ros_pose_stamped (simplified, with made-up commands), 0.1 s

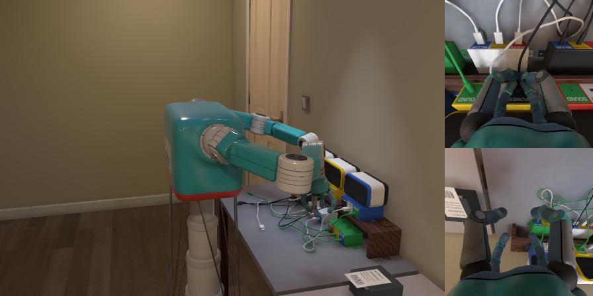R 349 -331 215, 16 2 -99, 62 78 12, 55, tips 0 -34 123, 34 0 123, 0 34 123, -34 0 123. L 521 73 131, 18 1 -98, -70 70 -12, 6, tips 0 6 120, 8 0 121, 0 -13 122, -11 0 123. Base. Camera -276 -1568 816, 22 94 -27, 97 -23 -1
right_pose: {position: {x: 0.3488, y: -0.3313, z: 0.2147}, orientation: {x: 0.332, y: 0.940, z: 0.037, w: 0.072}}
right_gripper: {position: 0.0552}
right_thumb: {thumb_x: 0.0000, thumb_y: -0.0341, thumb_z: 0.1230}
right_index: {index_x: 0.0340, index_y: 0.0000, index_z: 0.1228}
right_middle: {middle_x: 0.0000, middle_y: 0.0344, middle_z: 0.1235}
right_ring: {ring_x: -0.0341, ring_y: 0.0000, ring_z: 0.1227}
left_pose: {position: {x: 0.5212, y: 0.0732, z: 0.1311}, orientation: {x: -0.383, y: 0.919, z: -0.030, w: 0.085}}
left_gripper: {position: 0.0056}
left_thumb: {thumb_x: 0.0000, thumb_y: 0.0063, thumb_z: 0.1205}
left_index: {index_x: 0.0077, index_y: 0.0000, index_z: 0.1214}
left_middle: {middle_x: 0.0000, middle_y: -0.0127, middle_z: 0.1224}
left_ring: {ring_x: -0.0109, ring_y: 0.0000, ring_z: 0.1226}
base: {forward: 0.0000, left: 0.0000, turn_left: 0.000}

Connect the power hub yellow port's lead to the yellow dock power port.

right_pose: {position: {x: 0.3488, y: -0.3312, z: 0.2146}, orientation: {x: 0.332, y: 0.940, z: 0.037, w: 0.072}}
right_thumb: {thumb_x: 0.0000, thumb_y: -0.0350, thumb_z: 0.1229}
right_index: {index_x: 0.0337, index_y: 0.0000, index_z: 0.1227}
right_middle: {middle_x: 0.0000, middle_y: 0.0347, middle_z: 0.1234}
right_ring: {ring_x: -0.0344, ring_y: 0.0000, ring_z: 0.1227}
left_pose: {position: {x: 0.5265, y: 0.0731, z: 0.1286}, orientation: {x: -0.382, y: 0.919, z: -0.031, w: 0.087}}
left_gripper: {position: 0.0000}
left_thumb: {thumb_x: 0.0000, thumb_y: -0.0158, thumb_z: 0.1028}
left_index: {index_x: -0.0255, index_y: 0.0000, index_z: 0.0909}
left_middle: {middle_x: 0.0000, middle_y: 0.0219, middle_z: 0.0932}
left_ring: {ring_x: 0.0252, ring_y: 0.0000, ring_z: 0.0908}
